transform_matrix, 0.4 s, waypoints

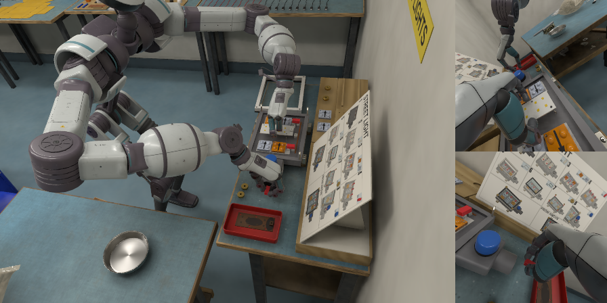R 752 -265 876, 0 0 -100, 100 4 0, 8, tips 22 44 153, 35 72 155, 8 72 154. L 697 16 884, 1 -3 -100, -14 99 -3, 28, tips 24 -25 134, 24 -91 136, 9 -55 79. Base. Camera 995 -906 1769, -35 61 -71, 91 39 -12
right matrix: -0.043 0.999 0.000 0.752 0.999 0.043 -0.001 -0.265 -0.001 0.000 -1.000 0.876; gripper: 0.008; thumb: 0.022 0.044 0.153; index: 0.035 0.072 0.155; middle: 0.008 0.072 0.154
left matrix: -0.990 -0.143 0.009 0.697 -0.143 0.989 -0.030 0.016 -0.004 -0.031 -1.000 0.884; gripper: 0.028; thumb: 0.024 -0.025 0.134; index: 0.024 -0.091 0.136; middle: 0.009 -0.055 0.079
base: 0.000 0.000 0.000

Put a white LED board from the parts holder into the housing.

right matrix: -0.043 0.999 0.000 0.751 0.999 0.043 -0.001 -0.265 -0.001 0.000 -1.000 0.876; gripper: 0.000; thumb: 0.026 0.069 0.143; index: 0.031 0.057 0.149; middle: 0.007 0.062 0.149
left matrix: -0.989 -0.142 0.028 0.696 -0.143 0.988 -0.051 0.018 -0.020 -0.054 -0.998 0.866; gripper: 0.013; thumb: 0.024 -0.032 0.131; index: 0.026 -0.082 0.133
